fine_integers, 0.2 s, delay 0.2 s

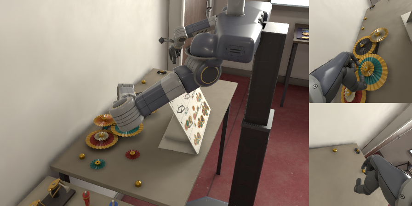R 441 -479 1002, 0 1 -100, 54 -84 -1, 19, tips 17 23 106, 17 71 108, 6 44 74, -10 40 66, -22 39 60. L 478 53 910, 0 0 -100, -61 79 0, 19, tips 17 -23 106, 17 -71 108, 6 -44 74, -10 -40 65, -21 -39 59. Base. Camera -151 1166 1735, 34 -79 -50, -92 -40 0
44140,-47896,100168,-30098,-8775,-51,1933,1670,2289,10639,1678,7065,10764,623,4378,7395,-966,4041,6557,-2159,3917,5955,47765,5273,91039,-10156,29726,22,1860,1685,-2347,10649,1710,-7057,10762,619,-4358,7431,-977,-4008,6527,-2132,-3912,5893,0,0,0

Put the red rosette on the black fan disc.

44072,-47787,100252,-30109,-8777,-53,1958,1675,2268,10647,1644,7078,10751,625,4379,7406,-971,4055,6515,-2135,3943,5923,42040,13210,91309,-8346,30309,-5,1917,1684,-2301,10661,1704,-7078,10769,620,-4362,7450,-984,-4025,6579,-2119,-3926,5921,-2,1,3
